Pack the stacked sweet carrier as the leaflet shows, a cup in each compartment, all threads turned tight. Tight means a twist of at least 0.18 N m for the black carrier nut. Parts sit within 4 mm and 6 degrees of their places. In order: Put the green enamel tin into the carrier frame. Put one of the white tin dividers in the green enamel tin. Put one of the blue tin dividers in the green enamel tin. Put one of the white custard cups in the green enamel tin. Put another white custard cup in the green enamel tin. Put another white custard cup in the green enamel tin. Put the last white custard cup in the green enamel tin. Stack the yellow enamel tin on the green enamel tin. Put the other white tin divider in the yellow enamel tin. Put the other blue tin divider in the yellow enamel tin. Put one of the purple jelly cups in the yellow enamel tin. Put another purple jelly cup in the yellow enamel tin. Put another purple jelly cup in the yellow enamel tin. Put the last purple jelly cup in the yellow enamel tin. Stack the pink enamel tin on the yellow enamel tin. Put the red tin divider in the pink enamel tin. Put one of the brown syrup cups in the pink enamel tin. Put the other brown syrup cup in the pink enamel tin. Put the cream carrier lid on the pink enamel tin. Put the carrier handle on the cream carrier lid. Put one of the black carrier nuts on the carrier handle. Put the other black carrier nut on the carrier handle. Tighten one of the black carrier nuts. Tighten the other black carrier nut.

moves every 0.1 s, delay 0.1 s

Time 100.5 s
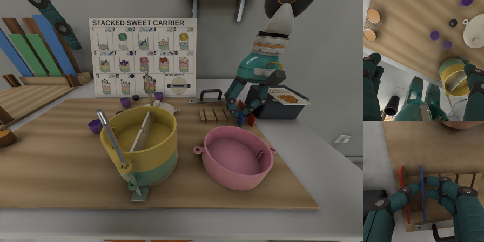C536 R542545323493600501400493500011t500486646i512513646m488514647e600462278 L437500301500600500590500544126t500575645i512426646m488426647e377445257 E500537

Rt500505500i500497501m500495500
Ri500496501m500494500
Rt500506500
Rt500506500i500494500m500494500
R500499499t500501499i500496499m500498499
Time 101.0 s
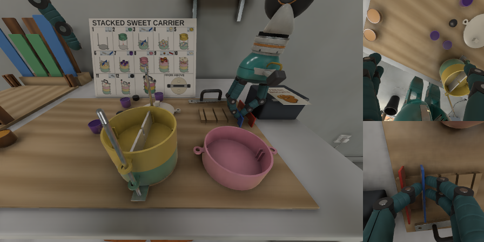C536 R542545323493600500400493500002t500491646i512510647m488509647e600462278 L437500302500600500590500545126t500575645i512426646m488426647e377445257 E500537

R499493498500499500500t500505498i500495498m500495498
R497486496500497500500t500510495i500493496m500492496
R495479492500493500500t500514493i500491495m500490495
R491474486500489500500i500491496
R484471476500481500500m500489495
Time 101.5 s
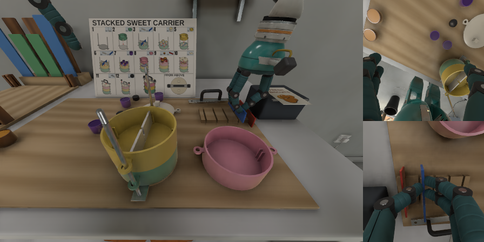C536 R540538320493600500401493493000t500492645i512508646m488508647e601459278 L437500302500600500590500544126t500575645i512426646m488426647e377445257 E500537

R476470468500474500500t500513494i500490496
R471473465500470500500e492483503
R467476466500468500500
R465478470499467500500
R463480473499468500500
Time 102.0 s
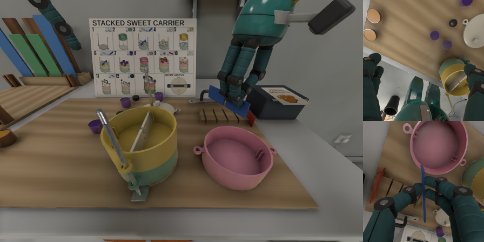C536 R524522302494600496421493439000t500492645i512508646m488508646e596450280 L437500302500600500590500544126t500575645i512426646m488426647e377445257 E500537

R460482476500468500500
R458485479500468500500
R457490484500468500500e459496513
R456496487499470500500e456498512
R460501490499474500500
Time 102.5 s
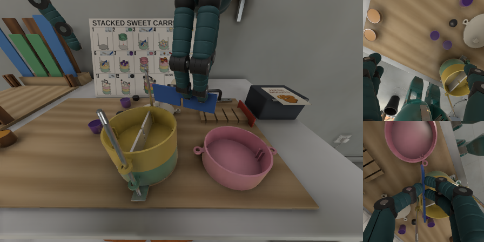C536 R501515291498600493470493405000t500492645i512508646m488508646e575448287 L437500302500600500590500544126t500575645i512426646m488426647e377445257 E500537

R466505494500478500500
R476508497500484501500
R485510498500490501500
R493507499500495500500
hold
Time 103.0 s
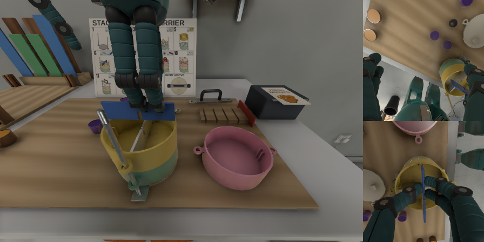C536 R489519290499600492496492400000t500492645i512508646m488508646e563451289 L437500302500600500590500544126t500575645i512426646m488426647e377445257 E500537

hold
hold
R500501500500500501500
R500503501500499502500
R500505501499499502500
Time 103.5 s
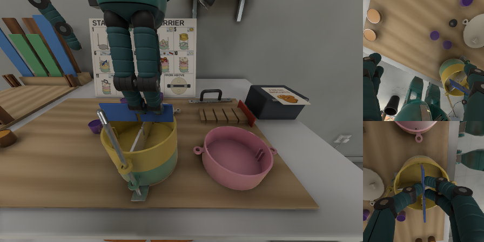C536 R489519290499600492497492400000t500492645i512508646m488508646e563452289 L437500302500600500590500544126t500575645i512426646m488426647e377445257 E500537

R500505500
R500505500
R500506500
R500506500
R500505500
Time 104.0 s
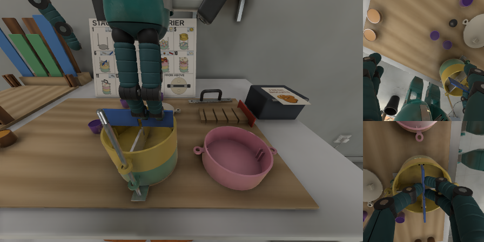C536 R489522290498600491498491400000t500492645i512508646m488508646e564454289 L437500302500600500590500545126t500575645i512426646m488426647e377445257 E500537

R500505500
R500505500
R500505500
R500505500
R500505500
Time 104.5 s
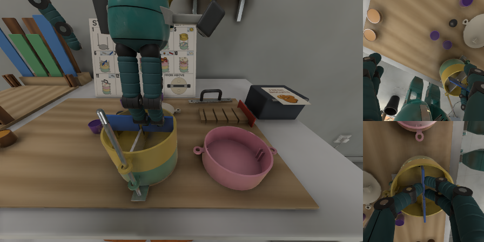C536 R489525290497600491498491400000t500492645i512508646m488508646e563456289 L437500302500600500590500545126t500575645i512426646m488426647e377445257 E500537

R500505500
R500505500
R500505500
R500505500
R500506500
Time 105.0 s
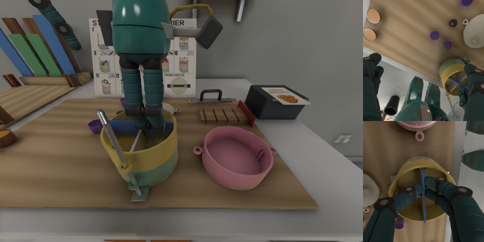C536 R489528290498600491498491400000t500492645i512508646m488508646e563458289 L437500302500600500590500545126t500575645i512426646m488426647e377445257 E500537

R500506500
R500505500
R500505500
R500505500
R500504500
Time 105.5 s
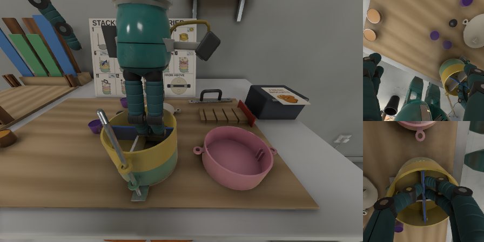C536 R489531290497600491498491400000t500492645i512508646m488508646e563459290 L437500302500600500590500544126t500575645i512426646m488426647e377445257 E500537

hold
hold
R500500500
hold
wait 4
Rt500508496i500495498m500493497 L501493500500503500500t500492500i500507500m500507500
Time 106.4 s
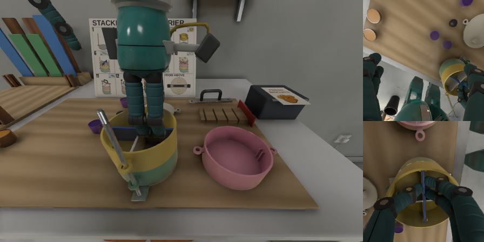C536 R489531290497600491498491400000t500492645i512508646m488508646e563459290 L437500302500600500590500544126t500575645i512426646m488426647e377445257 E500537

Rt500501500i500499500m500499500 L502487501500506500500t500487500i500512500m500512500
Rt500499500i500501500m500501500 L503490502500511500500t500488500i500512500
R500499500t500498500i500503500m500503500 L505499503500518500500t500491500i500511500m500510499
R501492500t500497500i500504500m500504500 L507508503500525500500t500493500i500511500m500510500
R504483501t500496500i500504500m500504500 L509513504500530500500t500494500i500511500m500511500
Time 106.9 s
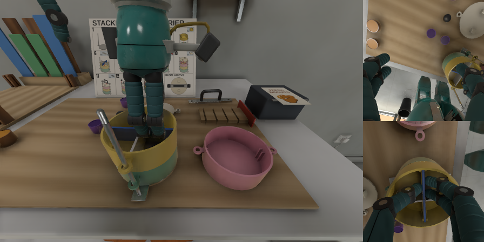C536 R489530290498600491498491400004t500489646i512511647m488510647e563459290 L439498303500600500598500518100t500560646i512442647m488442647e379445259 E500537

R512475502501500500500i500502500 L510516504500533500500t500494500i500511500m500512500
R524471504i500501500 L510517504500533500500t500494500i500511500m500511500
R539474507501500499500 L509517504500533500500t500493500i500512500m500511500
R552480509502500499500e548484487 L509516504500533500500t500492500i500512500m500512500e506507508
R559482510i500501500e554485482 L510517505501534500500t500492500i500512500m500512500
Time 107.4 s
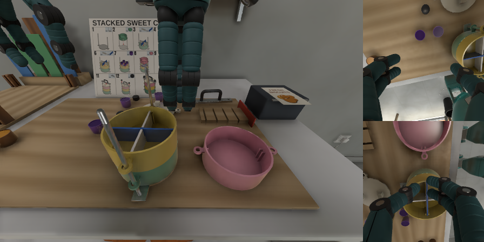C536 R506516293498600494497494400010t500486646i512513647m488513647e580450286 L444507305500600499590500457074t500550646i512459647m488458647e382451264 E500537

R561482511502500499500e554487477 L510516504501534500500t500491500i500512500m500512500
R561484510502500499500e551490474 L509517504500533500500t500491500i500510500m500511500
R560483510502500499500e548490470 L509516505500533500500t500491500i500505500m500505500
R560483510502500499500e544490467 L510517504500534500500t500488500i500504500m500505500
R559483510502500499500 L510516504500534500500t500488500
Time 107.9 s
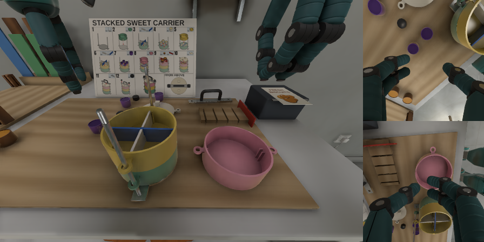C536 R535508298498600497497497400010t500486646i512514647m488513647e603445274 L449515307500600500552500415050t500539646i512471647m488471647e385455268 E500537

R554486509501500498500 L509517504500533500500t500497499i500505499m500506499
R546487508501500499500 L509517504500533499500t500498500i500501500m500501500
R534489506501500499500 L509517504500533499500t500498500
R523494504501500499500 L509516504500532500500t500496500i500499500
R511497502 L508516503500529500500t500497500m500499500
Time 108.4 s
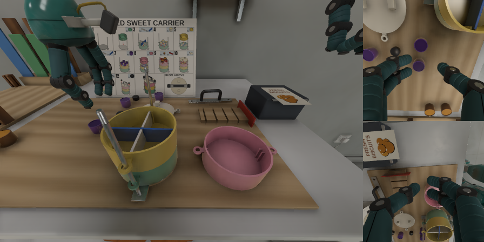C536 R560501302500600500497500400010t500486646i512514647m488513647e619442258 L454524310500600500492500400039t500530645i512474647m488474647e389461271 E500537

R503499501 L506516503501524500500
L504516502501517500500
L503515501500511500500
L502510501500506500500
hold
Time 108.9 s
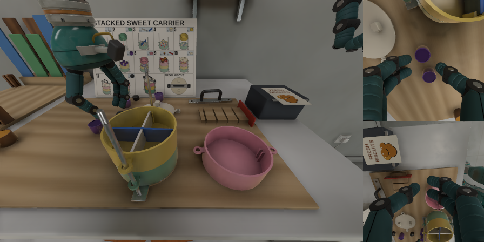C536 R562500302500600500497500400010t500486646i512514647m488513647e621442257 L457533311500600500458500409038t500528645i512473647m488473647e393466274 E500537

hold
hold
L501507499
L502515498500499500500
L501520498
L500520499
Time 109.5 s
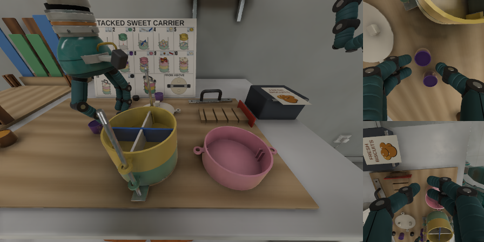C536 R562500302500600500498500400010t500486646i512514647m488513647e621442257 L457536311500600500458500409038t500528645i512473647m488473647e393468274 E500537

L500518500
L500513500
L500507500
L500502500
hold
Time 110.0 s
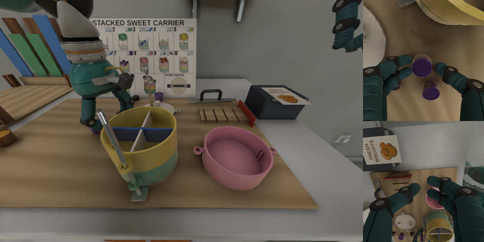C536 R562500302500600500497500400010t500486646i512514647m488513647e621442257 L457544310500600500459500409038t500528645i512473647m488473647e394472274 E500537

hold
Lt500495500i500505500m500505500
hold
Lt500495500i500505500m500505500
Lt500495500i500505500m500505500
Lt500499500i500505500m500501500
Lt500501500i500505500
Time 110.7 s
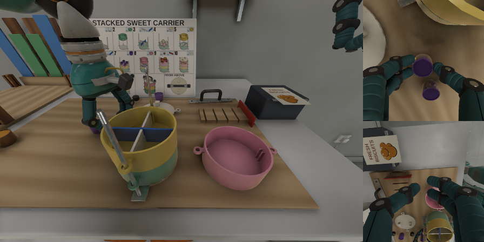C536 R562500302500600500497500400010t500486646i512514647m488513647e621442257 L457544310500600500459500409028t500523646i512479647m488477647e394472274 E500537

Lt500496499i500502500m500504499
Lt500489497i500505498m500509498
hold
Lt500488496i500507497m500509497
L500494500t500488496
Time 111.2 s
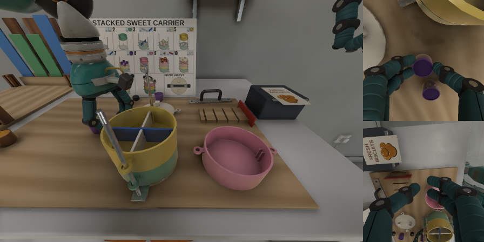C536 R562500302500600500497500400010t500486646i512514647m488513647e621442257 L457544310500600500459500409026t500522646i512480646m488478647e394472274 E500537

L501484499500502500500m500510497
L505469496500505500500
L510455493500509500500
L514446490500513500500e504470504
L517442487500516500500e507468504
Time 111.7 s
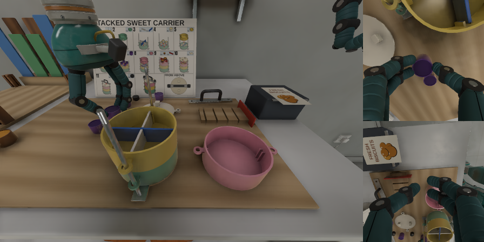C536 R562500302500600500497500400010t500486646i512514647m488513647e621442257 L460528308500600501450501414025t500522645i512480646m488478647e394466274 E500537

L519446484499518500500t500488496i500508498e510472505
L522455482499521500500t500487495i500509497m500511496
L523471481499522500500t500485495i500510497m500512496
L523488482500522500500
L520508484500519500500
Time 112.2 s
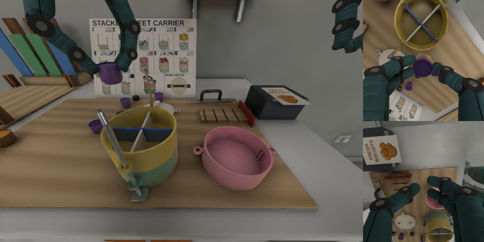C536 R562500302500600500497500400010t500486646i512514647m488513647e620442257 L471506299500600500421500438025t500522645i512480646m488478647e399453277 E500537

L515525488500513500500t500486495
L508531493500507500500
L503527497500503500500
L501517499500501499500
L500507500
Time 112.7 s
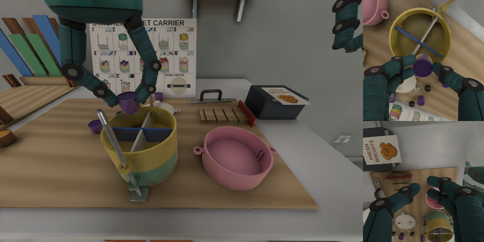C536 R562500302500600500497500400010t500486646i512514647m488513647e621442257 L477518294500600500412500453025t500522645i512480646m488478647e404459281 E500537

hold
hold
hold
L497505503
L495511505
L496513504
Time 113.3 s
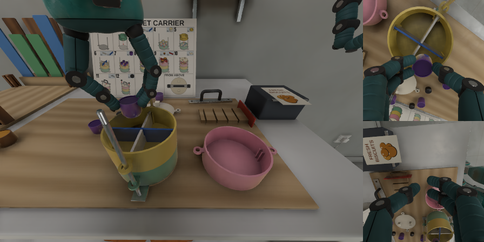C536 R562500302500600500497500400010t500486646i512514647m488513647e620442257 L476520295500600500412500453025t500522645i512480646m488478647e403462280 E500537

L498512502
L500510501
L500508500
L500505500
hold
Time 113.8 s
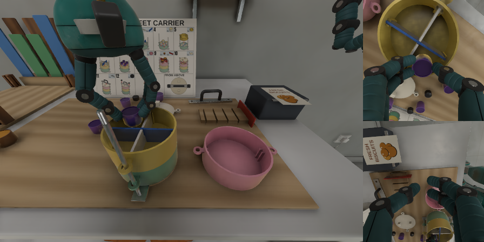C536 R562500302500600500497500400010t500486646i512514647m488513647e620442257 L475525296500600500412500453025t500522645i512480646m488478647e403464280 E500537

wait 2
Lt500493498i500505499m500506499
Lt500501500i500501500m500501500
Lt500502500i500499500m500499500
Lt500503500i500497500m500497500
Lt500502500i500496500m500497500
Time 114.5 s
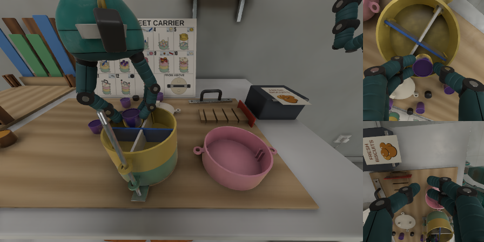C536 R562500302500600500497500400010t500486646i512514647m488513647e621442257 L475526296500600500412501453028t500524646i512479647m488477647e403464280 E500537

hold
Lt500502500
Lt500502500
L500495500t500503500
L500486500
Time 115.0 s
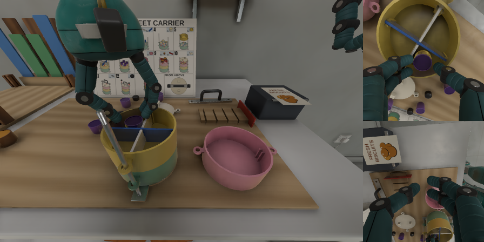C536 R562500302500600500497500400010t500486646i512514647m488513647e620442257 L476526296500600500412500453032t500525645i512476647m488475647e403464280 E500537

L500474500t500501500
L500462500i500499500
L498458504500496501500
L494461511500491501500m500500499e500475498
L490474520499485500500
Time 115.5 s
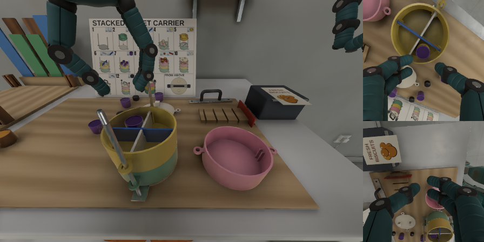C536 R562500302500600500497500400010t500486646i512514647m488513647e621442257 L475508297500600501414500450034t500527645i512475647m488475647e402453279 E500537

L485490529500478500500
L480506536500473500500
L478519541500468500500
L477527544500465501500
L476530545500465501500
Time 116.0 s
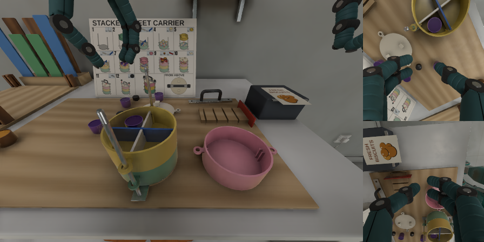C536 R562500302500600500497500400010t500486646i512514647m488513647e621442257 L466507313500600500442500419034t500527645i512475647m488475646e401454279 E500537

L476530545501466500500
L476531544501466500500
L478530541501468501500
L481530535501472501500
L486526527501478500500
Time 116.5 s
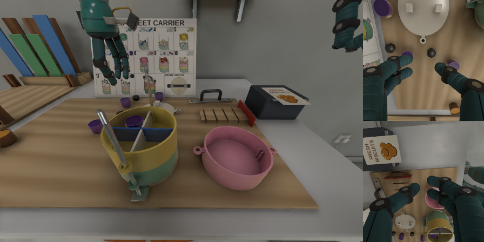C536 R562500302500600500497500400010t500486646i512514647m488513647e621442257 L454524337500600499503499400034t500527645i512475647m488475646e405462281 E500537

L491521517501486500500
L495514509501493500500
L499506504
hold
hold
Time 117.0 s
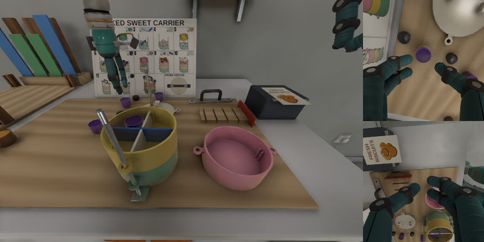C536 R562500302500600500497500400010t500486646i512514647m488513647e621442257 L449533346500600499527499404034t500527645i512475647m488475646e410468283 E500537

L500508498t500501500i500498500m500498500
L500515497501500501500
L500520498
L500519500t500501500
L500517500
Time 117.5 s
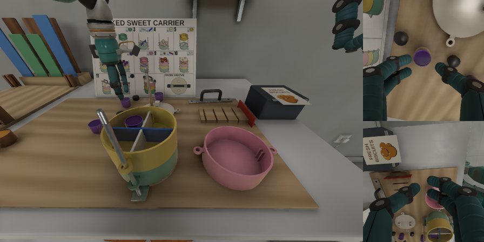C536 R562500302500600500497500400010t500486646i512514647m488513647e621442257 L449538345499600500527500404037t500527645i512473647m488473646e409470283 E500537

L501513500
L500507500
hold
hold
hold
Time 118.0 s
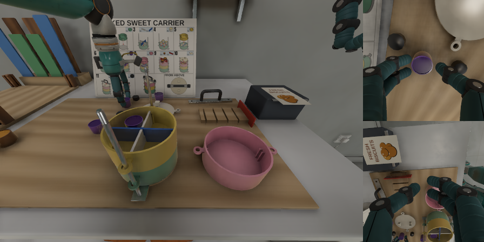C536 R562500302500600500497500400010t500486646i512514647m488513647e621442257 L449544345499600500527501404038t500528645i512473647m488473646e410473283 E500537

Lt500495500i500506500m500504500
hold
Lm500504500
Lt500495500i500506500m500504500
Lt500501500i500501499m500504500
Lt500501500m500504500
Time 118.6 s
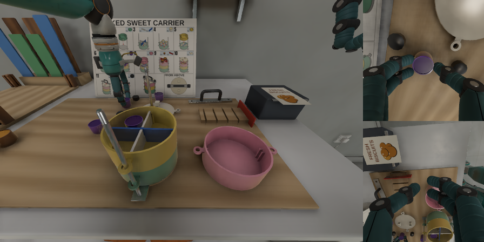C536 R562500302500600500497500400010t500486646i512514647m488513647e621442257 L449544345499600500527501404029t500524646i512478647m488478646e410473283 E500537

Li500500499m500504500
Lm500504500
Lm500504500
Lt500496499i500502500m500501500
Lt500491497i500506498m500505498
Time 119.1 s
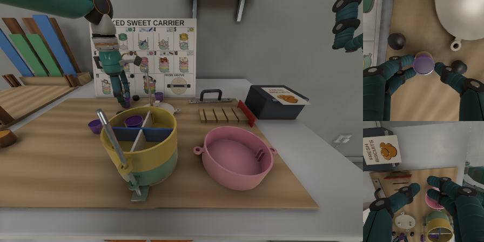C536 R562500302500600500497500400010t500486646i512514647m488513647e621442257 L449544345499600500527501404028t500525646i512478646m488481647e410473283 E500537

Lm500504498
L501495498m500506498
L501486495500499500500t500491498i500507499m500507498
L502478486500496499500t500490497i500508498m500508497
L506473473500492499500
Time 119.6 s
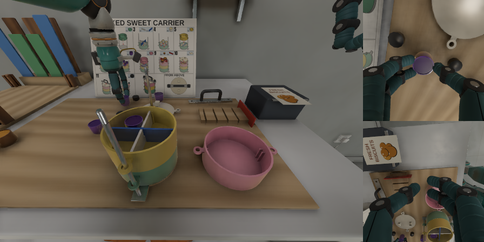C536 R562500302500600500498500400010t500486646i512514647m488513647e621442257 L450539342500600500529500404026t500523645i512478646m488482646e407470282 E500537

L510471463500488500500t500489496i500509497m500509497
L514472455499485500500e479480490
L519473452499483500500t500487496i500511497m500510497
L524473453499482499500t500485495i500512496m500511496
L529472456499482499500m500512496
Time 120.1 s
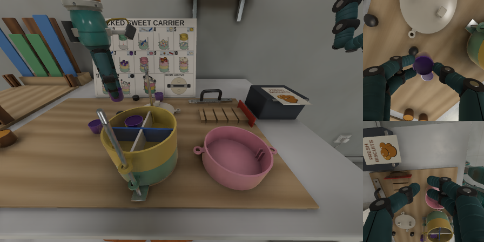C536 R562500302500600500497500400010t500486646i512514647m488513647e621442257 L457525321500600501552501414025t500523645i512479646m488482646e398462277 E500537

L533472459499482500500
L536473463499483500500
L539474467499483499500t500487496i500510497m500510497
L538479472499485499500t500489496i500509497m500509497
L534489478499487500500t500490497m500508498
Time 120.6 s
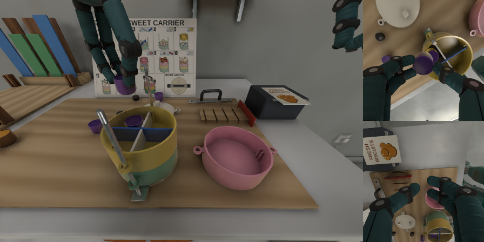C536 R562500302500600500497500400010t500486646i512514647m488513647e621442257 L476510300501600501576500435025t500523645i512479646m488482646e402455280 E500537

L527502484500490500500
L519516490500493500500
L511523495
L504522498
L500515499500499499500
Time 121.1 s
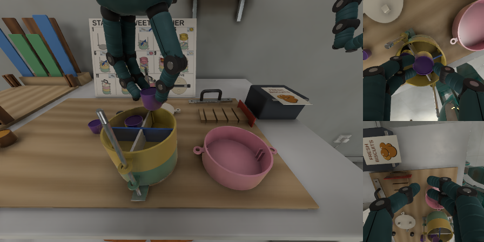C536 R562500302500600500497500400010t500486646i512514647m488513647e620442257 L487516294500600500584500446025t500523645i512479646m488482646e413456284 E500537

L500506500
hold
hold
L502505503500500501500
L504510506
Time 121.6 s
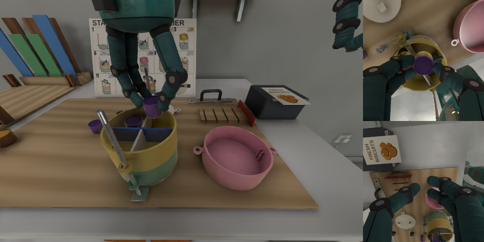C536 R562500302500600500497500400010t500486646i512514647m488513647e621442257 L487519294501600500585500447025t500523645i512479646m488482646e412459284 E500537

L504512505
L502512502e503503501
L500510500
L500507500
L500505500
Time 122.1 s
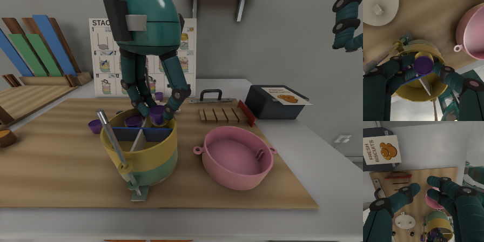C536 R562500302500600500497500400010t500486646i512514647m488513647e621442257 L488525296500600500585500447025t500523645i512479646m488482646e415461285 E500537

hold
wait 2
Lt500495499i500504499m500504499
Lt500499500i500501500m500501500
Lt500501500i500498500m500498500
Lt500503500i500497500m500497500
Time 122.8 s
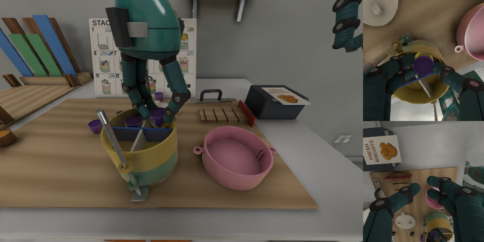C536 R562500302500600500497500400010t500486646i512514647m488513647e621442257 L488526296500600500585500447026t500524646i512479646m488482647e415462285 E500537

hold
hold
hold
hold
L500495500
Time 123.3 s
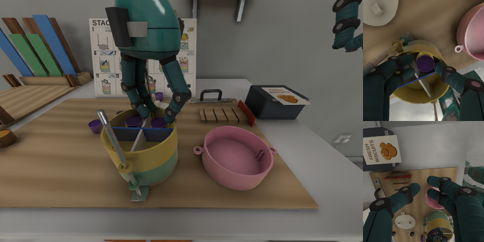C536 R562500302500600500497500400010t500486646i512514647m488513647e621442257 L488526296500600500585500447031t500526645i512476646m488479647e415462285 E500537

L500486500t500502500
L500473500t500500499m500496500
L500461500t500499500
L496459502500497500500t500499500i500499500
L489466505500494500500
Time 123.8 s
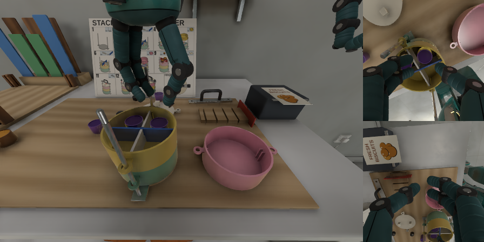C536 R562500302500600500497500400010t500486646i512514647m488513647e621442257 L488512296500600501585500447033t500526645i512476646m488476647e414453284 E500537

L479482508500489501500
L468500512500484500500
L458516515499479500500
L452527517499475500500
L449533518500473500500
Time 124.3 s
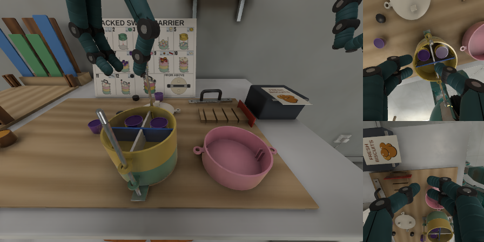C537 R560501301500600500497500400010t500486646i512514647m488513647e618443256 L472509300500600500595500469034t500526645i512475646m488475647e401453279 E500537

L448534519501473500500
L451533518500475501500e473509480
L458532515500478501500
L469527511501484500500
L480523507500490500500
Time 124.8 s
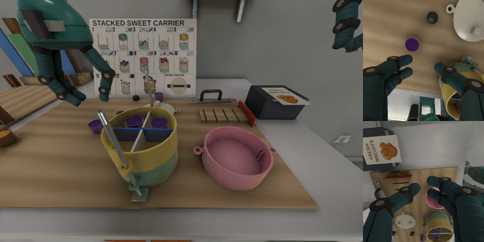C536 R562500302500600501498501400010t500486646i512514647m488513647e621442257 L448526310500600500599500517034t500526645i512475646m488475647e387459269 E500537

L490514504500495500500
L497506501
hold
hold
L501507501t500502500i500498500m500498500
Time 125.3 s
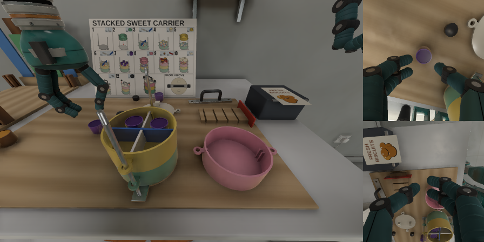C536 R562500302500600500497500400010t500486646i512514647m488513647e620442257 L442533312500600500596500526034t500526645i512475646m488475647e385462267 E500537

L501515502501500500500
L501520502
L500520501
L500517500
L500514499
